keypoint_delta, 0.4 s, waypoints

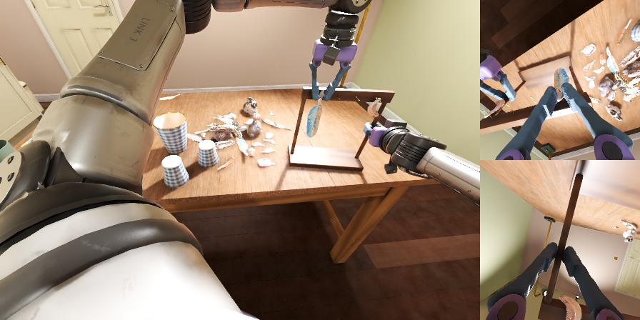R 401 339 517, 16 32 93, -99 0 17, 11. L 215 229 512, 1 100 1, -99 1 16, 9. Camera 481, 0 67 74, 100 0 0

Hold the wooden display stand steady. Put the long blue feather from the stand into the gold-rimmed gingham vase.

R501500500491500500513500497 L497489481504500504495501506
